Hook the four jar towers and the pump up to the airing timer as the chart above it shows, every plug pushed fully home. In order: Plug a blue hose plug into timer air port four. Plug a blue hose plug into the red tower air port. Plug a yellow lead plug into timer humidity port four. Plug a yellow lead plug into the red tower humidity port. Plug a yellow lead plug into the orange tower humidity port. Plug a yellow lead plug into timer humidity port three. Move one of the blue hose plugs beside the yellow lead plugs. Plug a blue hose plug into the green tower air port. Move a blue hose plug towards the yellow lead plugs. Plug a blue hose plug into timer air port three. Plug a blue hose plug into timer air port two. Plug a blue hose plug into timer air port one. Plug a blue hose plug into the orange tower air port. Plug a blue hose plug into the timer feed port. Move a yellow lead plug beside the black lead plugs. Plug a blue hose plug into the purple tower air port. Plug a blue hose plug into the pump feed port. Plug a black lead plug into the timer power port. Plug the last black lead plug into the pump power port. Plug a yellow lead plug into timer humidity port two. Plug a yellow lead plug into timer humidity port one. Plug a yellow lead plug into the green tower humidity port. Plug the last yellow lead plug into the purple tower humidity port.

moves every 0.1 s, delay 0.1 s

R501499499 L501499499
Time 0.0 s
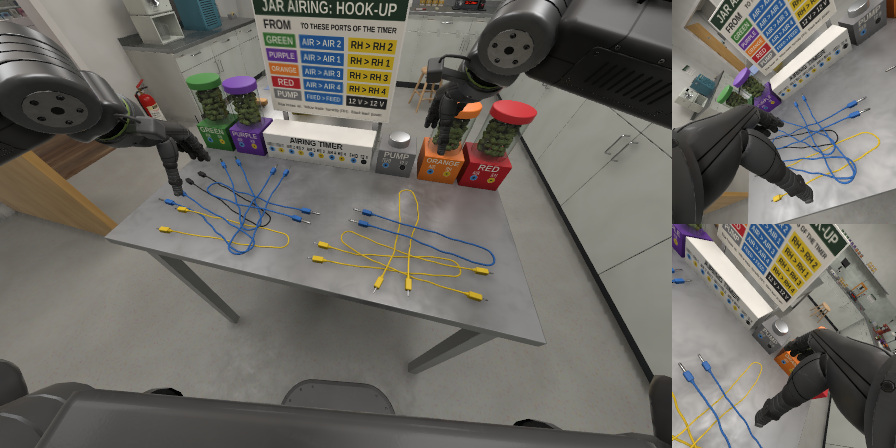C551 R550555355500600500507500600081t513490603i518589604m503590605r489590602l476588586e608525285 L437563338500600500493500400080t513510603i518411604m503410605r489410602l476412586e378540269 E504550

hold
Ri501500500r500491501l500498501
Rm501500500r500464495l502480506
Ri502500500m502500500r502446473l505455497
Rr502456456l506448473
Rl503467461
Rl502489470
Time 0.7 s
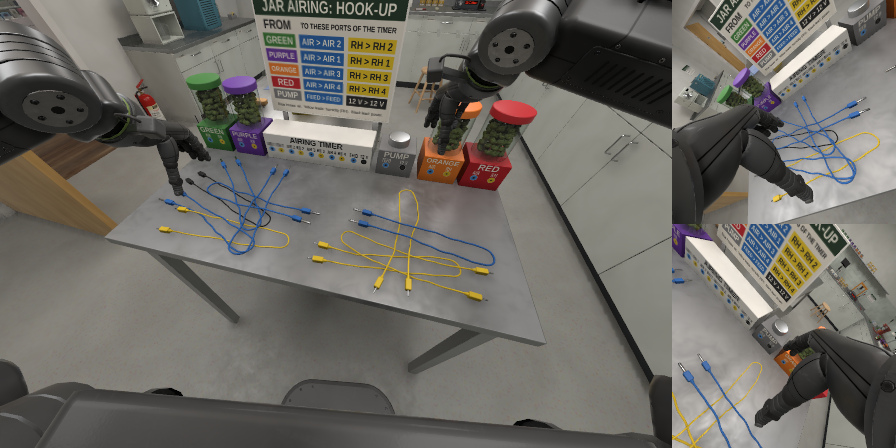C551 R551555355500600500507500600081t513490603i520589604m505590605r491536578l481543583e608525285 L437563338500600500493500400080t513510603i518411604m503410605r489410602l476412586e378540269 E504550

Rl500500486
Rr500501496l501500495
R500500498l500501497
Rr500501497 Li501500500r500509501l500502501
Lm501500500r500536496l502520506
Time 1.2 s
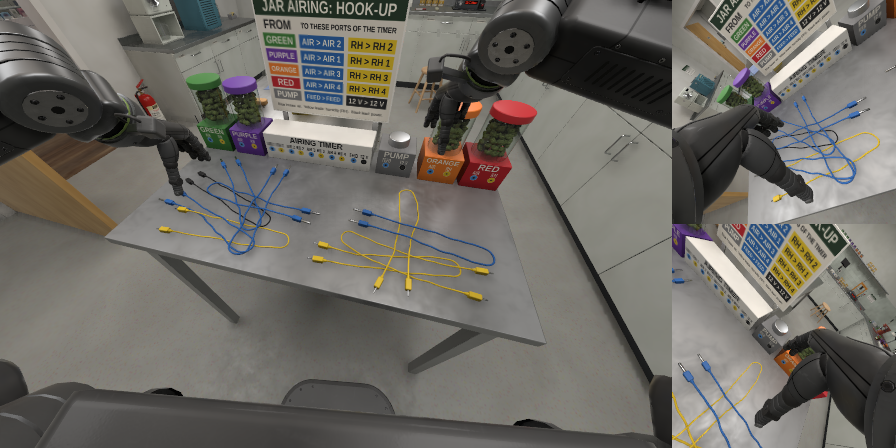C551 R551555355500600500507500600081t513489603i520589604m505590605r491534557l482532551e608525285 L437563338500600500493500400080t513510603i518411604m503410605r489410602l476412586e378540269 E504550

Li502500500m502500500r502554473l505545497
Lr502544457l506552473
Lr502521462l504533460
hold
Ll500500488
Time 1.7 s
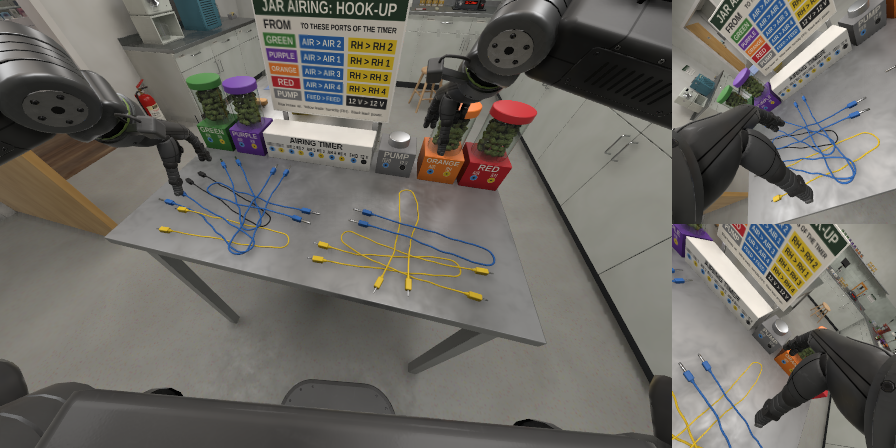C551 R550555355500600500507500600081t513489603i520589604m505590605r491534556l482533550e608525285 L437563338500600500493500400080t513510603i520411604m505410605r491467564l482468565e378540269 E504550

Lr500499496l500500496
R501497499 L500498499l500500498
R501493499e499494501 L500493499r500499497e500494500
R500486499e499486501 L500486499e500486500
R500478499e499479501 L500477498e500478501
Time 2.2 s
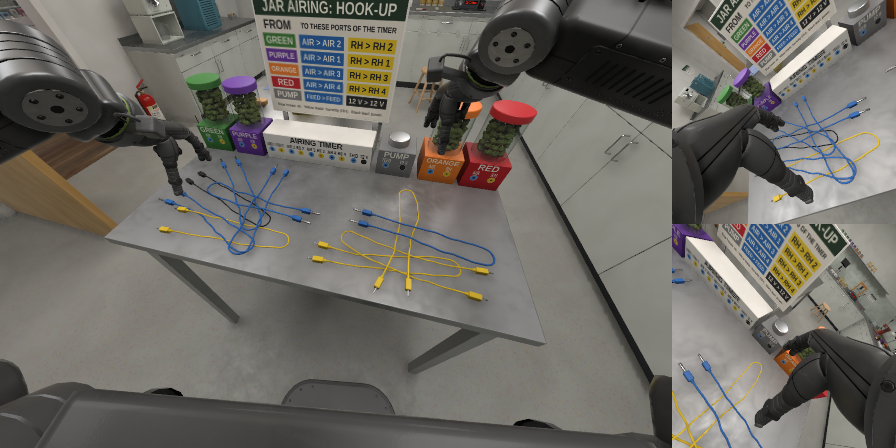C551 R551555355500600500507500600081t513489603i520589604m505590605r491534556l482533550e608525285 L437563338500600500493500400080t513511603i520411604m505410605r491466556l482467551e379540269 E504550

R500470499e499473501 L501470498e501473501
R501467499e499471501 L501467498e501471502
R501466499e499470501 L501466499e501469502
R501468499e499470501 L500468499e501469501
R500470499e499471501 L500470499e500470501
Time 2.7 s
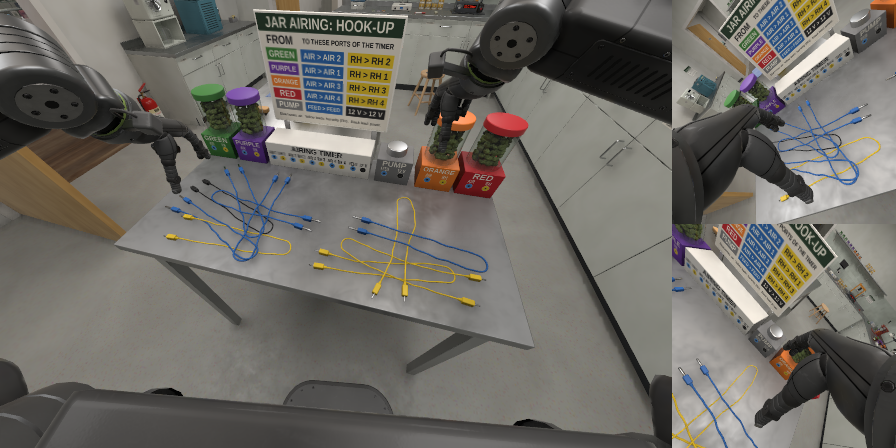C551 R550554355500600500507500600081t513489603i520589604m505590605r491534556l482533550e607525285 L437562338500600500493500400080t513511603i520411604m505410605r491466556l482467550e379540269 E504550

R500471498e500471501 L500470499e500471501
R500469498e500471501 L501469499e500470501
R501468498e500470500 L501468499e501469501
R501470499e500471500 L501471498e500471501
R501471499e500471500 L501471498e500471501
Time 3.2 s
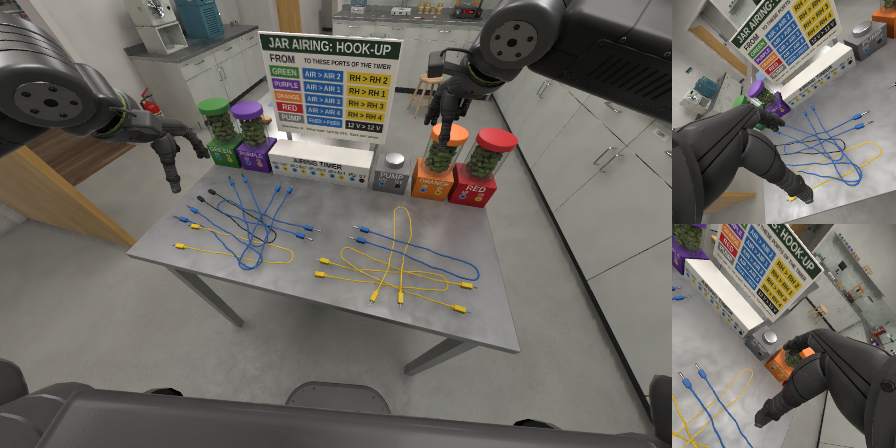C551 R550553355500600500507500600081t513489603i520589604m505590605r491534556l482533550e607525285 L437562338500600500493500400080t513511603i520411604m505410605r491466556l482467550e379540269 E504550

R501472499e500471501 L500471498e500471501
R500470499e500470501 L500470499e500469501
R500471499e500471501 L500471499e500469500
R500475499e500473501 L501475499e500471500
R501483498e500480501 L501482499e500479500
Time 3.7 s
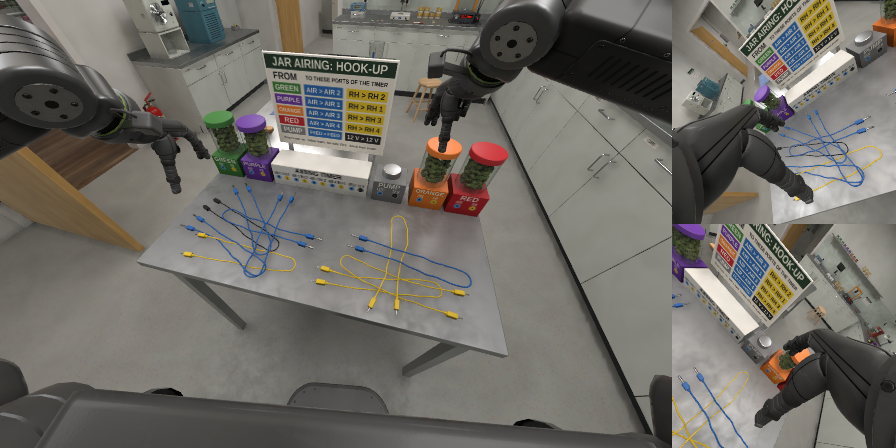C551 R550554355500600500507500600081t513489603i520589604m505590605r491534556l482533550e607525285 L437562338500600500493500400080t513511603i520411604m505410605r491466556l482467550e379540269 E504550

hold
hold
hold
R500498499
hold
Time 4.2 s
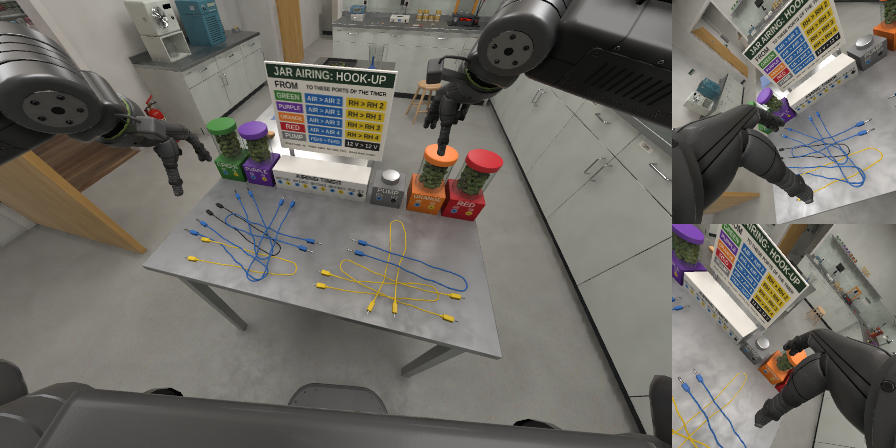C551 R550555355500600500507500600081t513489603i520589604m505590605r491534556l482533550e608526285 L437563338500600500493500400080t513511603i520411604m505410605r491466556l482467550e378540269 E504550

hold
hold
R505509494500502502500t500504501i500493501m500496500e506498493 L496509494500500498500
R511521488501504503500t500510501i500487501m500490500e512497485 L490521489500499496500
R519539479501506505500t500511501i500486501m500488500e521498474 L482538482500498494500
R525552472501509507500t500513500i500489500m500488500e528508469 L476551476500498492500
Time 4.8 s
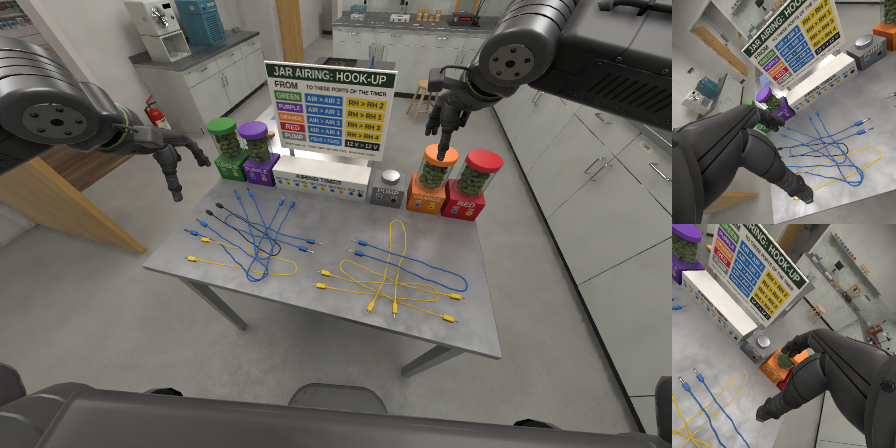C551 R552559353498600500510500600072t513496605i520579606m505583605r491534556l482533550e609525283 L435567337502600500493500400080t513511603i520411604m505410605r491466556l482467550e377542266 E504550

R529562467501510509500t500512500i500489500m500488500e532522467 L471561472500498490500
R531568465501511511500t500512500i500489500m500488500e534533465 L469567470499498488500t500497501i500505501m500503500
R532571464502512511500t500513500i500489500m500488500 L468570470499497488500t500492501i500511501m500508500
R532572463502512511500t500512500i500489500m500488500 L468571470499497488500t500488501i500514501m500512500
R532572463502512510500t500510500i500494500m500493500 L468571469500497488500t500488500i500512500m500512500e507520438
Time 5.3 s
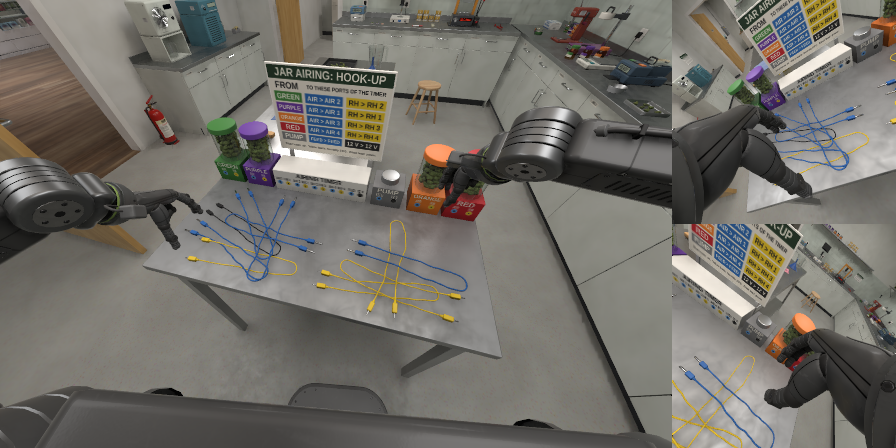C551 R563584342486599504524499597036t513514605i520562606m505564605r491534556l482533550e621533270 L424592327517599499496500400075t513505605i520419606m505416605r491466556l482467550e373556244 E504550

R532571463502512510500t500503500i500496500m500495500 L467570469500497488500t500489500i500511500m500512500e510517446
R532571463503512509500t500503500m500497500 L467569469500497488500t500488500i500511500m500512500
R531571462504512509500t500506499i500495499m500496499r500500499 L469566470500497489500t500486500i500511500m500512500
R531570463504512509500t500502500i500499500m500498500r501500500 L473557475501497491500t500487500i500512500m500512500
R530567465504511509500 L478544480501497493500t500489500i500506500m500511500
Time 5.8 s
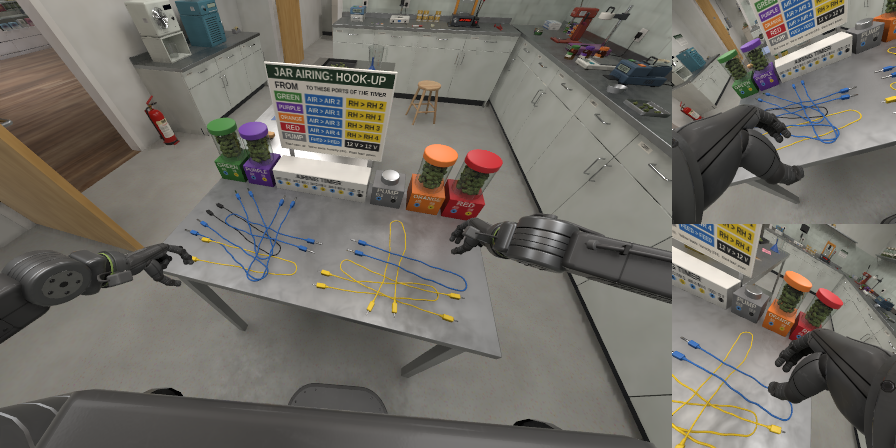C551 R575613328474596512540499592019t513524604i520554605m505556605r491534555l482533550e630550253 L412620316533594500499500400037t513486605i520437606m505435605r491466556l482467550e376562224 E504550

R526557469503509508500i500502500 L486528487t500497500i500505500m500505500e503503492
R520545475503507506500 Lt500497500m500504500
R512528484r499500500 Lt500497499i500504499m500502499
R506514491 Lt501489497i499506498m500506498r500500498l500500498
Lt500498500i500501500m500501500r500501500l501500500
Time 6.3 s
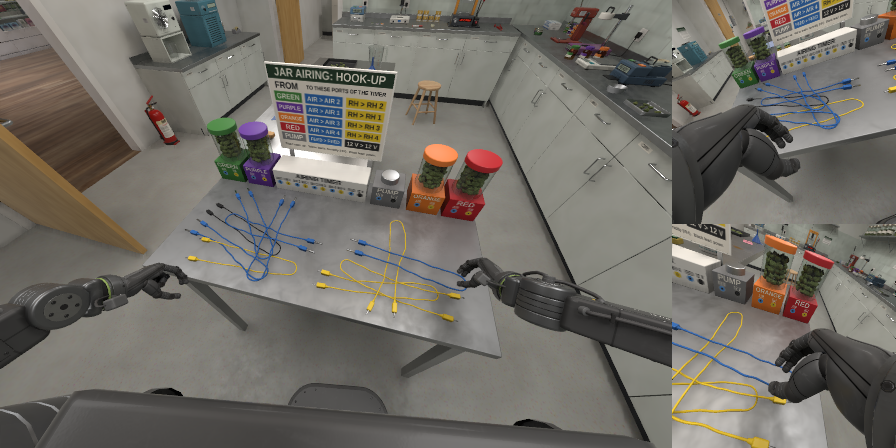C551 R583632319467593519549500587021t513523605i520556605m505556605r492534556l482533550e632556241 L408629312538593501502501400020t513478604i520445605m505444605r491466555l482467550e377562220 E504550

Lt500502501i500498501m500499501r500500501
Lr500500501l500500501
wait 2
R500500500
hold
L501499499
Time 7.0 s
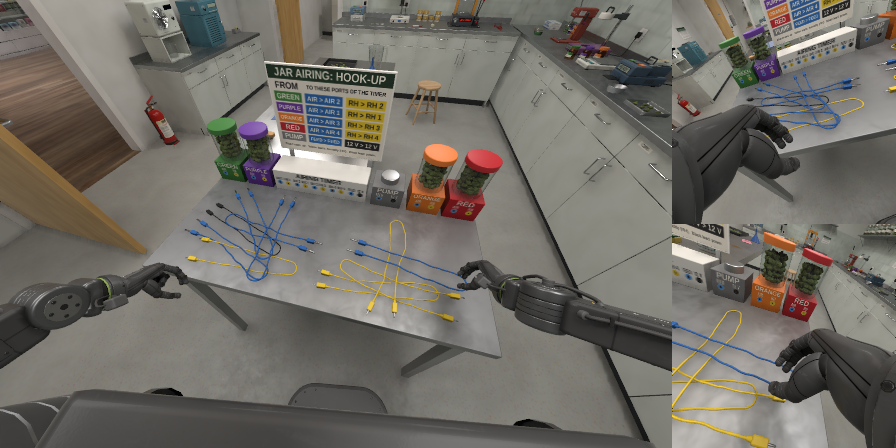C551 R583632318467593519549500587021t513523605i520556605m505556605r491534556l482533550e632556241 L408629312537593501502501400020t513478605i520444606m505444605r492466556l482467550e378562220 E504550

hold
hold
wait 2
B505505502
B513515504
B523526508
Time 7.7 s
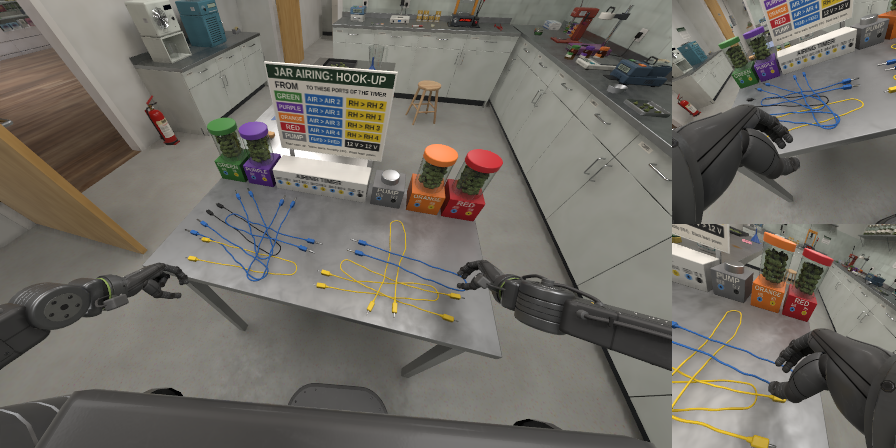C551 R583632318467593519549500587021t513523605i520556605m505556605r491534556l482533550e631556242 L408628312537593501502501400020t513478605i520444606m505444605r492466556l482467550e377562221 E504550

B531535510
B537542513
B540546514
B542547514
B541546514
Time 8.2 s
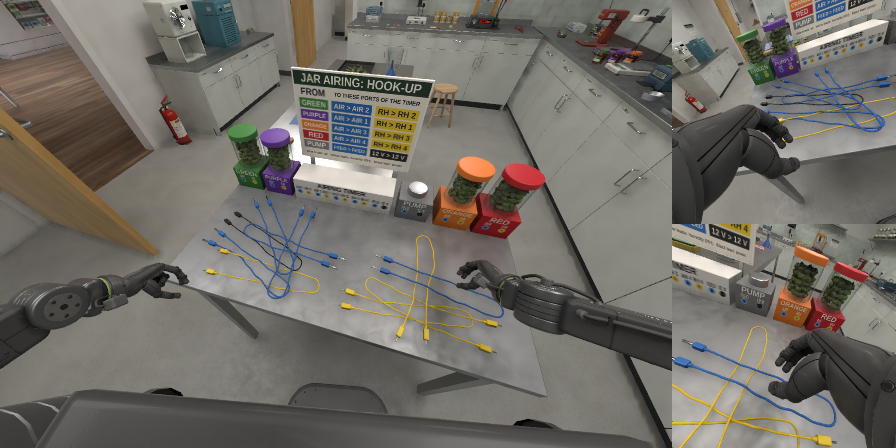C551 R583632318467593519549500587021t513523605i520556605m505556605r491534556l482533550e632556241 L408629312537593501502501400020t513478605i520444606m505444605r492466556l482467550e378562220 E504550

B537542513
B531536511
L501498497 B524527508
B515517505
hold
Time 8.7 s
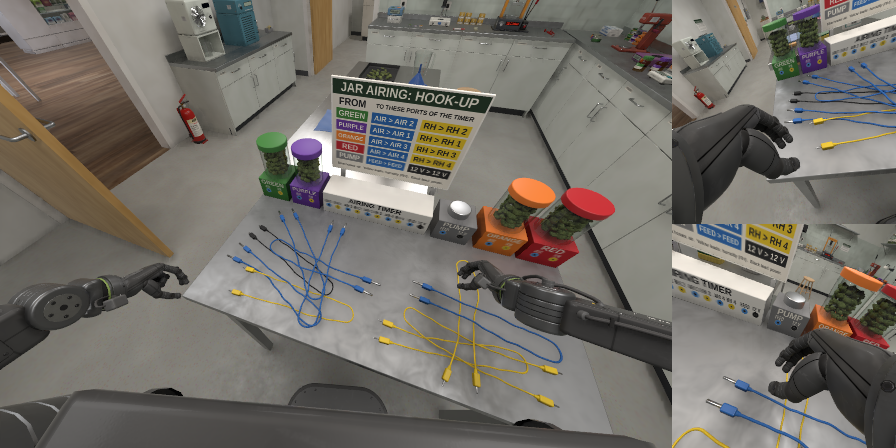C551 R584632317468593519549500587021t513523605i520556605m505556605r491534556l482533550e633556239 L408629311538593501501500400020t513478605i520444606m505444605r492466556l482467550e379562218 E504550

hold
hold
hold
hold
hold
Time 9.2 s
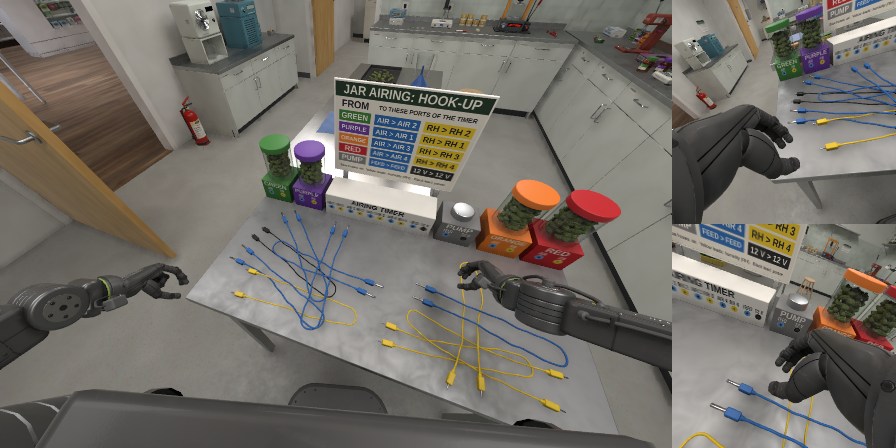C551 R583633318467593519550500587021t513523605i520556605m505556605r491534556l482533550e631556242 L408628312537593501502501400020t513478605i520444606m505444605r492466556l482467550e377562221 E504550

hold
hold
hold
hold
hold
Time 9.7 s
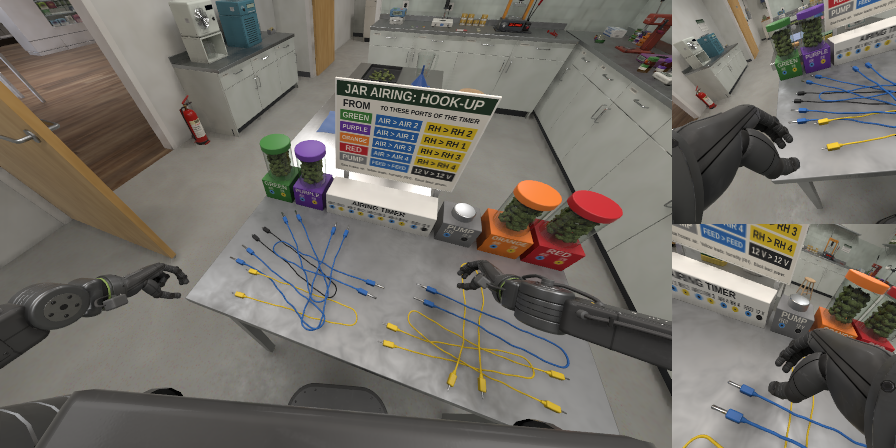C551 R583632318467593519549500587021t513523605i520556605m505556605r491534556l482533550e632556241 L408628312537593501502501400020t513478605i520444606m505444605r492466556l482467550e378562220 E504550

hold
R497512501
R495525503
R492536505
R491538506
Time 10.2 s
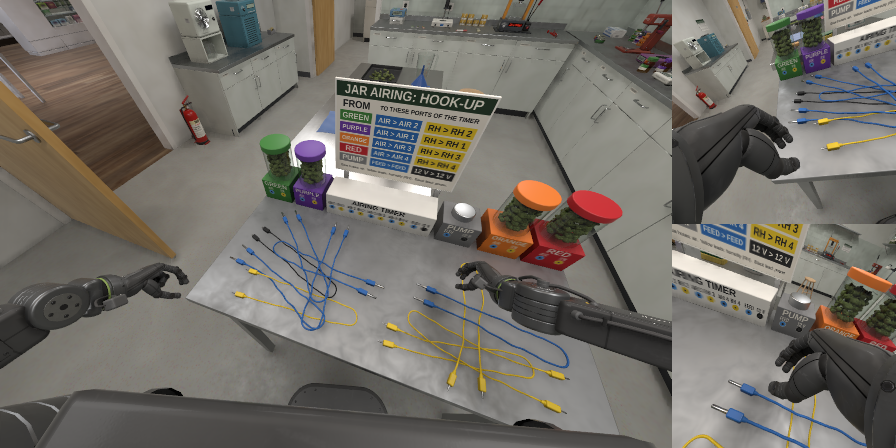C551 R583635319467593519550500587021t513523605i520556605m505556605r491534556l482533550e631557244 L408628312537593501502501400020t513478605i520444606m505444605r492466556l482467550e378562220 E504550

R492528504
R495516502500501500500
hold
hold
hold
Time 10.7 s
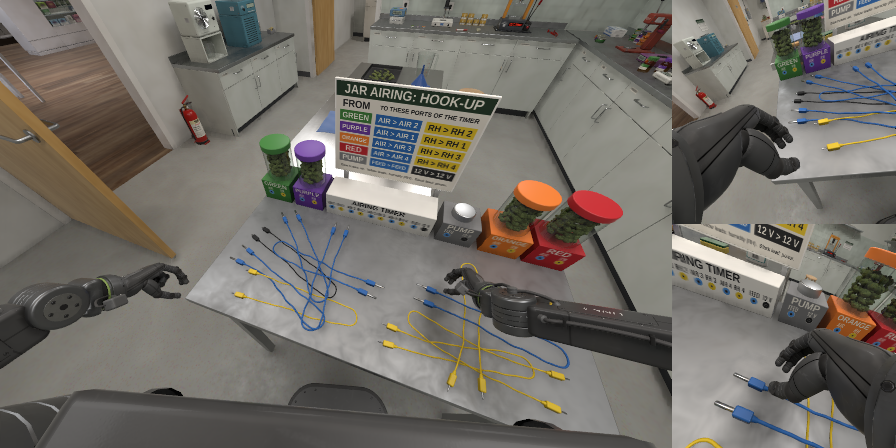C551 R580646320467593519550500587021t513523605i520556605m505556605r491534556l482533550e630561253 L408628312537593501502501400020t513478605i520444606m505444605r492466556l482467550e378562220 E504550

hold
hold
hold
R501499498
hold
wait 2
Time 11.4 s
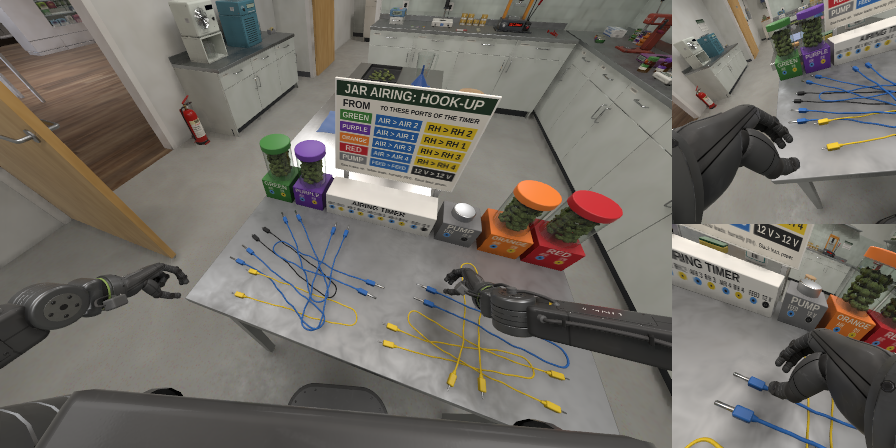C551 R580646320467593519550500586021t513523605i520556605m505556605r491534556l482533550e630561253 L408628312537593501502501400020t513478605i520444606m505444605r492466556l482467550e378562220 E504550

hold
R496510502500498500500
R493521504500497500500e494514514
R489530506e491522519
R489533506500498500500
R489531505
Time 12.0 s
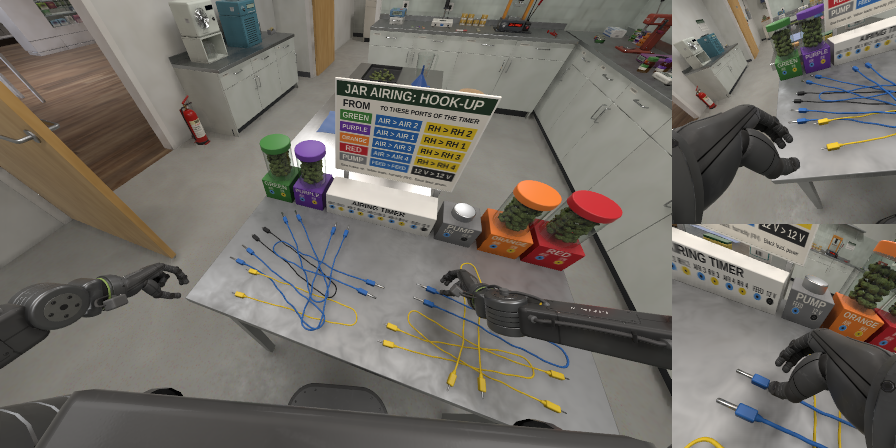C551 R579651321467593518548500588021t513523605i520556605m505556605r491534556l482533550e628564257 L408628312537593501502501400020t513478605i520444606m505444605r492466556l482467550e378562220 E504550

R491526504500499500500t500503500i500498500m500497500
R493518502t500506500i500495500m500495500
Rm500495500
Rt500505500i500495500m500495500
Rt500501500i500495500m500500501
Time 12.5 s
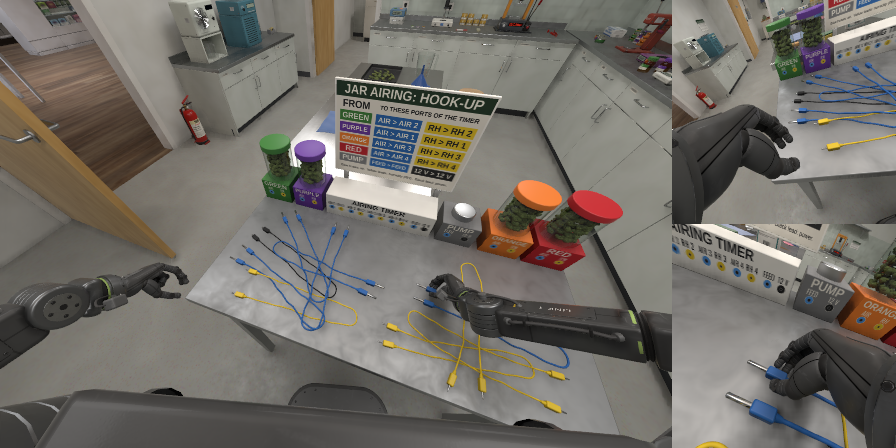C551 R575660323467593518547500588013t513527605i520552605m505552605r491534556l482533550e625570262 L408628312537593501502501400020t513478605i520444606m505444605r492466556l482467550e378562220 E504550

Rt500502499i500499500m500499500
Rt501514496i499495498m500495498r500500499l501500499
R500502499t503524490i498491496m499490495r500500497l501500498
Rt504530485i498487494m499487493
Rt504528486l500500498
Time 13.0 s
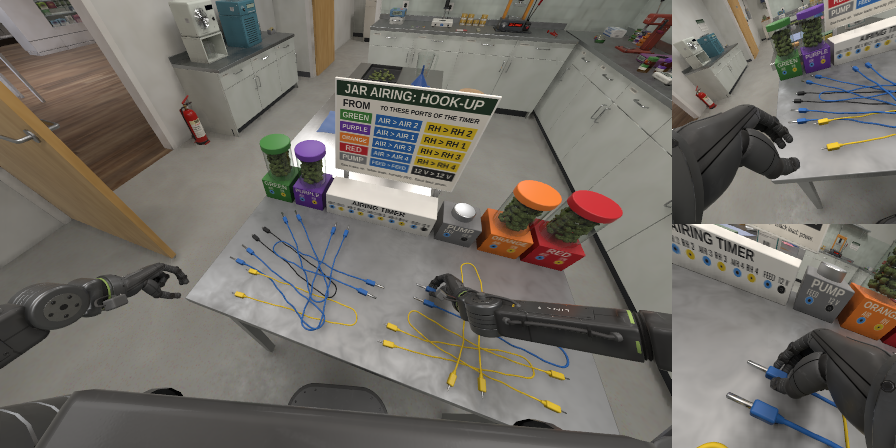C551 R575660324467593518547500588009t513529605i520550605m505551605r491534555l482533549e625570262 L408628312537593501502501400020t513478605i520444606m505444605r492466556l482467550e378562220 E504550

Rt503527487i497485494m499486494r500500498l500500498
Rr500500498
R500499498r500500498l501500498
R501489498
R499475500500501500500m501487494r500500498l500501498
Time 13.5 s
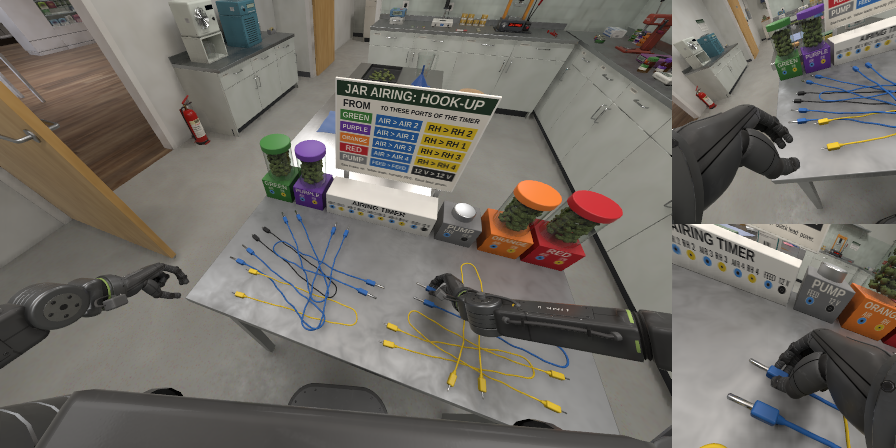C551 R575660324467593518547500588008t513530604i518551605m503550604r492533551l482533546e625570263 L408628312537593501502501400020t513478605i520444606m505444605r492466556l482467550e378562220 E504550

R493455507500505500500t502524489i499486495m501489495r500500498
R486441516499511501500t501519492i500489496m501491496r500501498l500500498e503478505
R478440526495520504500t502522490i500488495m500490495r500501498l500501498e494481524
R473449533489527508500t502525489i499486495m500488494e485483541
R472468534484533514500t503528487i498486494m500487493r500501499
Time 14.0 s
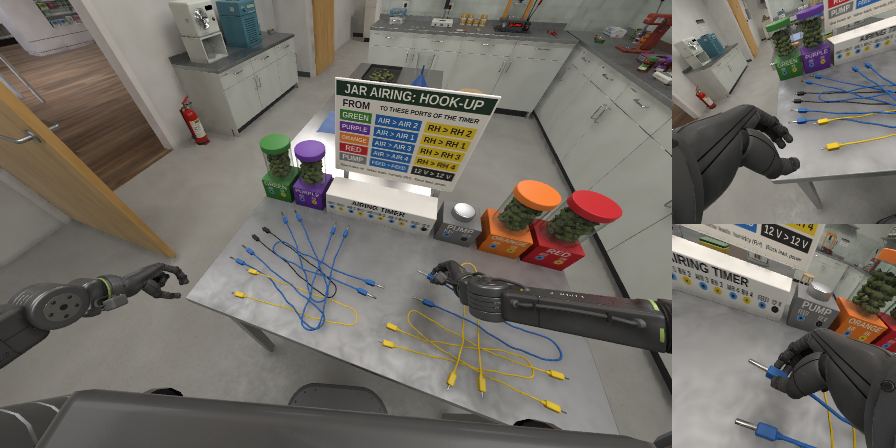C551 R572644328468592520556501583009t513529604i520550605m504550605r492534548l482534544e626565263 L408628312537593501502501400020t513478605i520444606m505444605r492466556l482467550e377562220 E504550

R473484532482535519500
R476496530482536523500r500501499
R477502528484536525500r500501499
R478504527486536527500
R478506526489537528500e482511520
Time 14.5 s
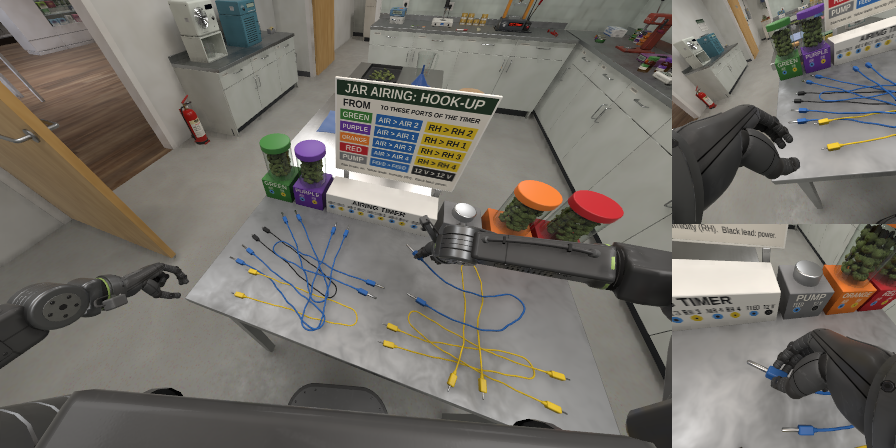C551 R562637341454587518582534546008t512529604i521550605m505550605r492535547l482535543e618563279 L408628312537593501502501400020t513478605i520444606m505444605r492466556l482467550e378562219 E504550

R478506526492537530500e485512515
R479507525495537530500
R479508525498536530500
R479511525501535529500e490533498
R482523526504531526500e484555490
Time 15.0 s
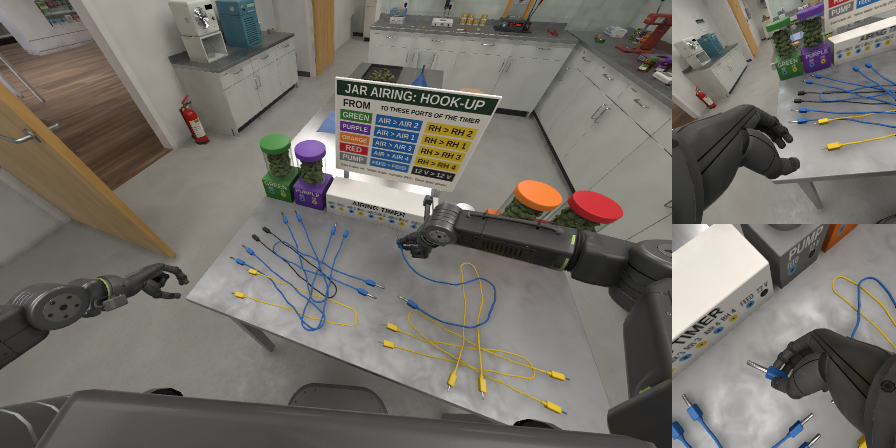C551 R552639352436567537572569500008t512529604i521550605m505550605r492536547l482535543e612569285 L408628312537593501502501400020t513478605i520444606m505444605r492466556l482467550e378562219 E504550

R488537528505526522500e477568485
R498541529504518514500e473563487
R507536529503511508500e474545494
R508523521502505503500e481525499
R506512512e489512501
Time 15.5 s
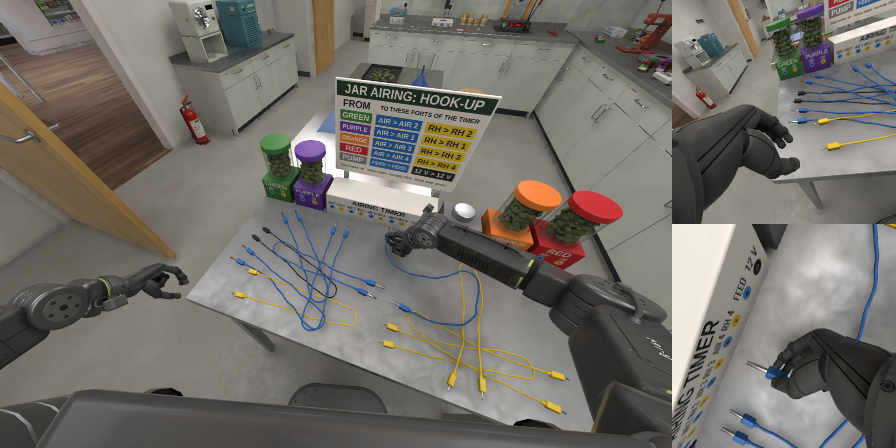C551 R547650365436547560548586483008t512529604i521550605m505550605r492536547l482535543e603590282 L408629312537593501502501400020t513478605i520444606m505444605r492466556l482467550e378562219 E504550

hold
Rt504526488i497488495
Rt503520492i497491496m499490495
R501499499
hold
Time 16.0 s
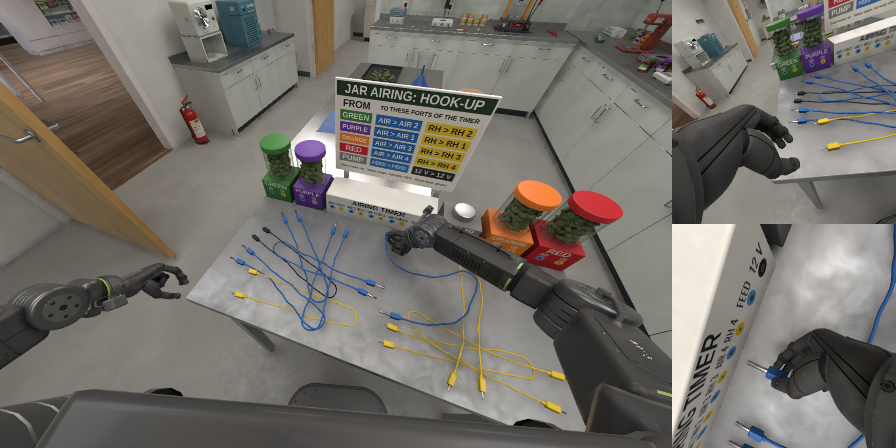C551 R549653368437546562547587483008t512529604i520550605m505550605r492536547l482535543e601593282 L408628312537593501502501400020t513478605i520444606m505444605r492466556l482467550e378562219 E504550

R501499499t503520492
hold
hold
hold
R503499503501500500500
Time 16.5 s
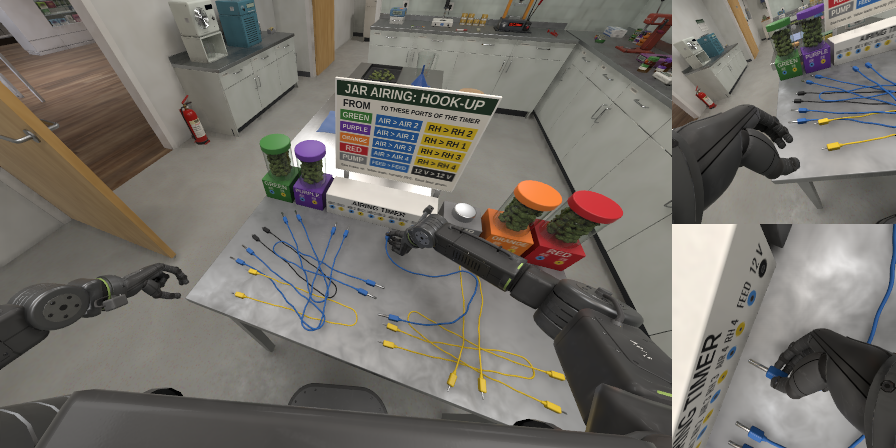C551 R549653368437546562547587484009t513529604i519551605m504550605r492536547l482535543e601593282 L408629312537593501502501400020t513478605i520444606m505444605r492466556l482467550e378562219 E504550

R505498508502499499500
R505498511
R505498511
R504499508
hold
